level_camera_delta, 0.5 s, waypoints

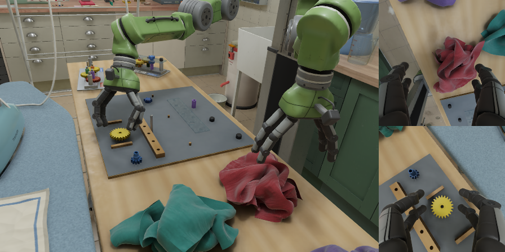R -179 391 684, -9 88 -47, -98 0 18, 68, tips 18 -42 146, 18 42 146, -18 42 146, -18 -42 146. L 231 332 492, 0 100 0, -100 0 -9, 126, tips 18 74 147, 18 -74 147, -18 -74 147, -18 74 147. Base. Camera 454, 2 49 87, 100 -4 0

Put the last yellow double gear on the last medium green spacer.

R500523500500500500501t500500500i500500500m500500500r500500500 L500500500 B500500500
